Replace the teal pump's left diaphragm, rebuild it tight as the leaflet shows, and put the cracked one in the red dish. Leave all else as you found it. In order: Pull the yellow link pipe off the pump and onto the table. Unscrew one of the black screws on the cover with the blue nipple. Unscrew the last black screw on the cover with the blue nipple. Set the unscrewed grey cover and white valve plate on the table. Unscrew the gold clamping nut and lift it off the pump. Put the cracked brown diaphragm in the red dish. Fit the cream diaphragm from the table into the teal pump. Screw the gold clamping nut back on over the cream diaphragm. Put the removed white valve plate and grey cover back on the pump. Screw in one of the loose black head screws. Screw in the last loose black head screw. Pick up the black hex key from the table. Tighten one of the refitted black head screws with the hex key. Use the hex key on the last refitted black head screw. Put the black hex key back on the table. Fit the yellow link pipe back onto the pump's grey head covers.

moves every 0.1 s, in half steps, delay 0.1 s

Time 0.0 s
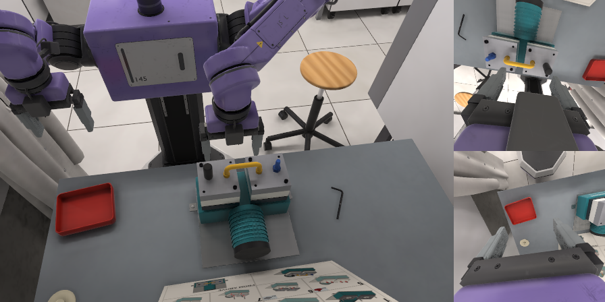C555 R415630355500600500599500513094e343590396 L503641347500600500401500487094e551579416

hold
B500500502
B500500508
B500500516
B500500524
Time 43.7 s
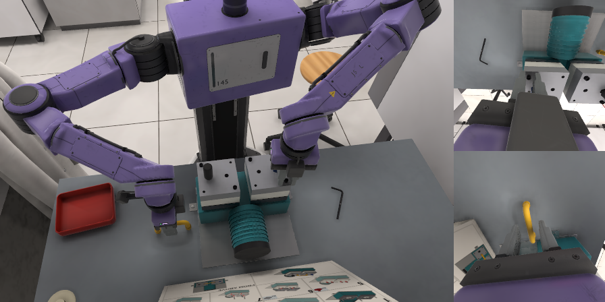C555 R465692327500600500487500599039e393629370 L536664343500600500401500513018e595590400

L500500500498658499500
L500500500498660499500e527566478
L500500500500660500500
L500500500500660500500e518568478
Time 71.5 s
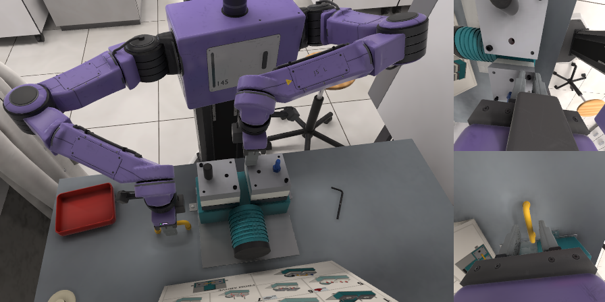C555 R465692327500600500487500599039e393629370 L515665359500600500504500600018e593603391

L500500500500658500500e510580478
L500500500500658500500
L502502501500658500500e500580482
L500500500500660500500
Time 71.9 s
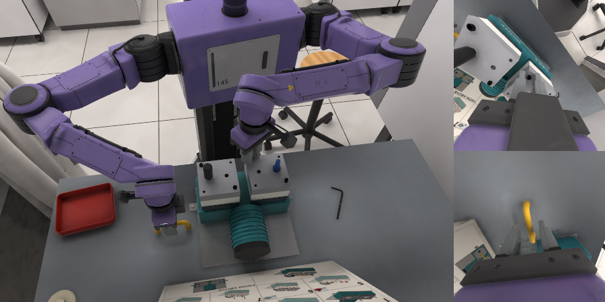C555 R465692327500600500487500599039e393629370 L515664359500600500581500559018e594615388

L500500500500660500500e491580486
L500500500500658500500
L500502500500658500500
L500500500500650500500e485566494
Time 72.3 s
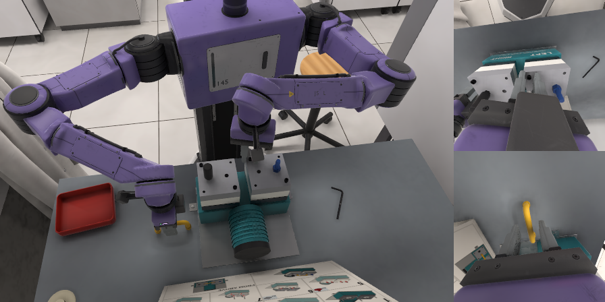C555 R465692327500600500487500599039e393629370 L515664359500600500596500473018e593627385

L500500500500610500500
L500500500500562500481
hold
hold
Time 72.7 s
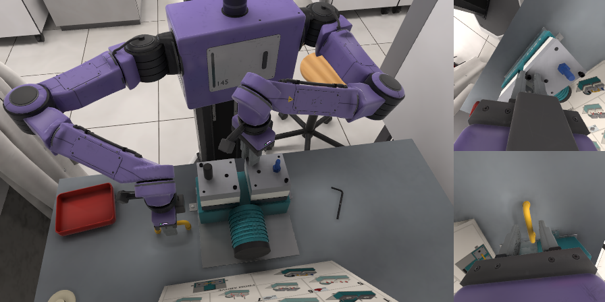C555 R465692327500600500487500599039e393629370 L515664359500600500558500419008e591636384

hold
hold
hold
L500500500500450500500
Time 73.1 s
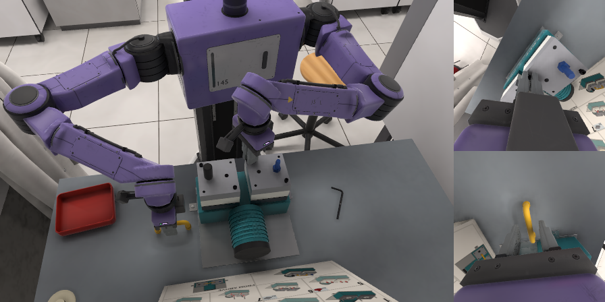C555 R465692327500600500487500599039e393629370 L515664359500600500556500417007e591636384

L500500500500400500500e514460503
L500500500500360500500
L500500500500346500500e516432508
L500500500500342500500
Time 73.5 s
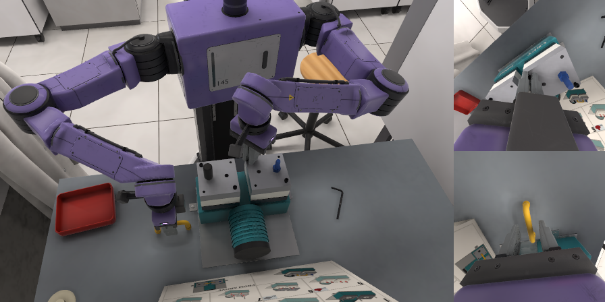C555 R465692327500600500487500599039e393629370 L515664359500600500585500447007e592631385

L500500500500340500500e507424513
L500500500500340500500e508428515
L500500500501340498500
L500500500501342498500e497424519
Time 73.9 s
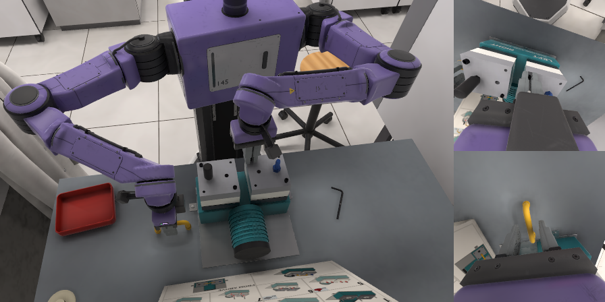C555 R465692327500600500487500599039e393629370 L515664359500600500594500533007e594619387

L500500500501342498500
L500500500500342500500e490428522
L500500500500340500500
L500500500500340500500e483430527
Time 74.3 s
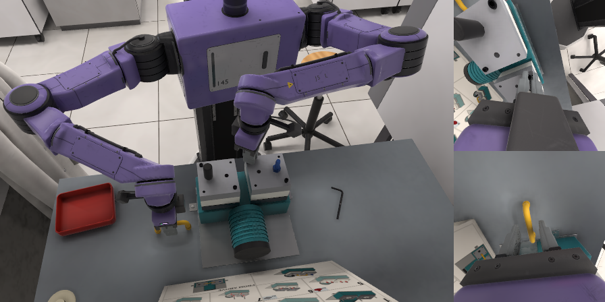C555 R465692327500600500487500599039e393629370 L515664359500600500533500594007e593606390

L500500500500340500500
L500500500500342500500e471430532
L500500500500342500500
L500500500500342500500e462434537
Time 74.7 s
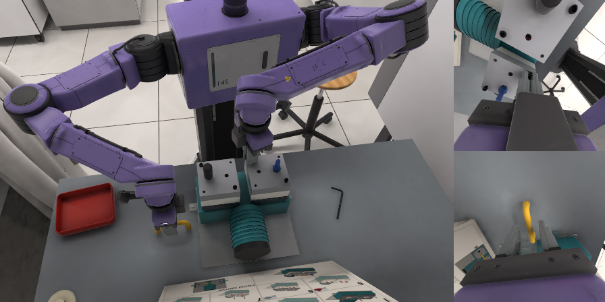C555 R465692327500600500487500599039e393629370 L515664359500600500447500585007e590594395

L500502500500342500500
L500502500500340500500e454438539
L500500500500340500500
L500500500500340500500e442444544
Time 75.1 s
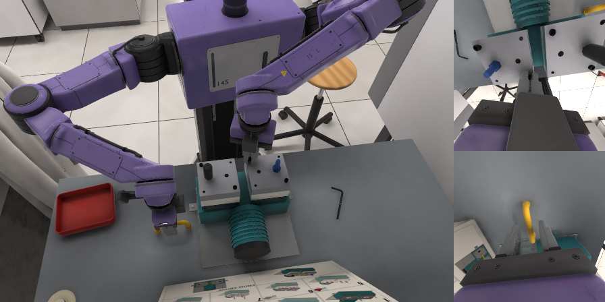C555 R465692327500600500487500599039e393630370 L515664359500600500401500512007e583583401

L500500500500342500500
L500500500500342500500e433454548
L500500500500350500500
L500500500500390500500
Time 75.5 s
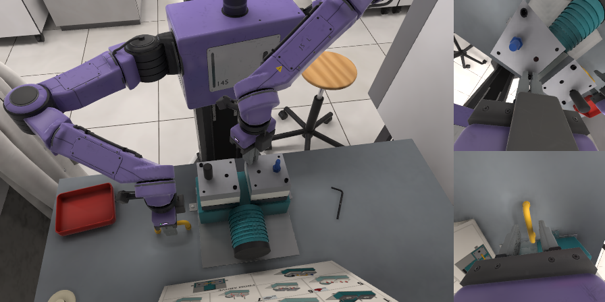C555 R465692327500600500487500599039e393629370 L515664359500600500429500429007e573574409

L500500500500438500511
hold
hold
hold
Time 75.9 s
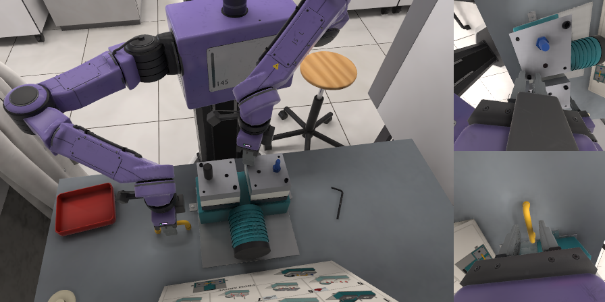C555 R465692327500600500487500599039e393630370 L515664359500600500470500405018e567570413

L502500501
hold
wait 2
L500500500500550500500e526512480
L500500500500600500500
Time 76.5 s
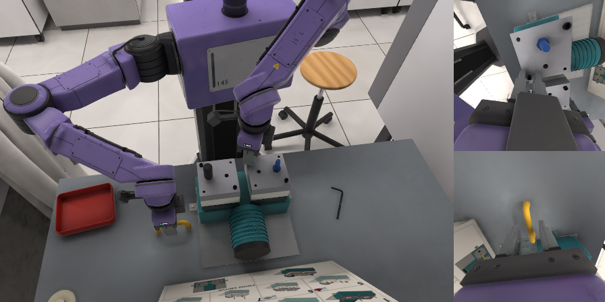C555 R465692327500600500487500599039e393630370 L515664359500600500471500404018e567570413

L500500500500640500500e566540453
L501500498500654500500
L501500498500658500500e568556450
L500500500500658500500
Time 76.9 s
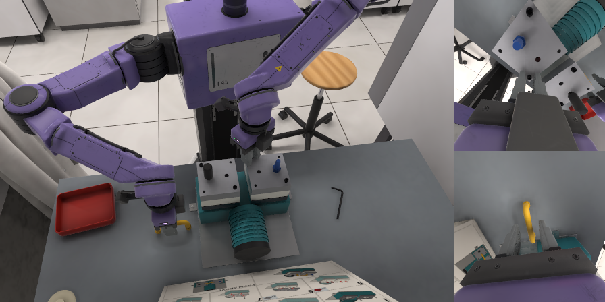C555 R465692327500600500487500599039e393629370 L515664359500600500419500441018e575575407

L500500500500658500500e557564453
L500500500500658500500
L500500500500658500500e547570459
L501500498500658500500
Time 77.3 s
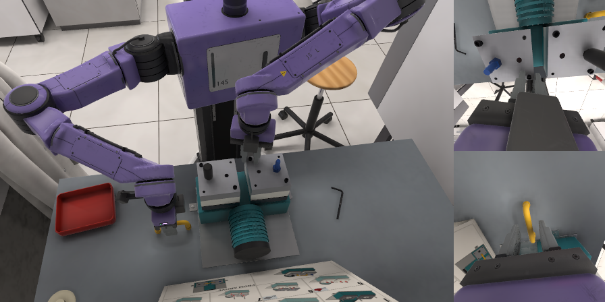C555 R465692327500600500487500599039e393629370 L515664359500600500404500527018e585585400

L500502500500658500500e536574463
L500500500500658500500
L500500500500660500500e526576469
L500500500500660500500
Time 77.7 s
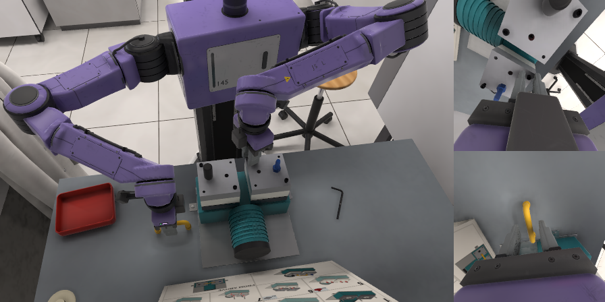C555 R465692327500600500487500599039e393629370 L515664359500600500460500592018e591597394

L500500500500658500500e517578473
L500500500500658500500
L500500500500658500500e510578478
L500502500500658500500
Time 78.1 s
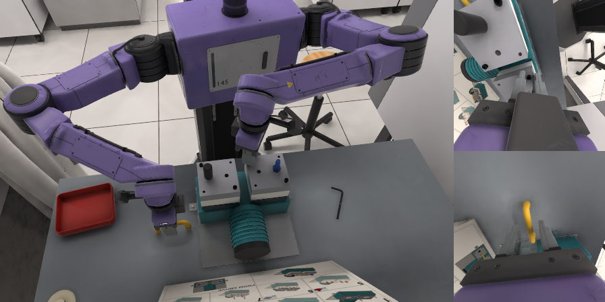C555 R465692327500600500487500599039e393629370 L515664359500600500547500588018e594609389

L500502500500658500500e500578482
L500500500500660500500
L500500500500660500500e491576486
L500500500500660500500
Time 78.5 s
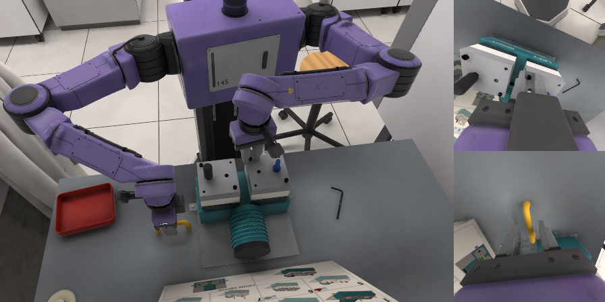C555 R465692327500600500487500599039e393629370 L515664359500600500598500518018e594621386

Re501502498 L500502500500658500500e487578491
L500500500499650502500
L500500500499608502500
L500500500500560500481
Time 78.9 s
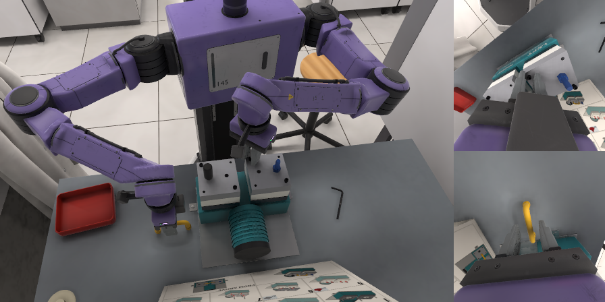C555 R465692327500600500487500599039e393630370 L515664359500600500576500435018e592633385

hold
hold
L500500500500502500500
hold
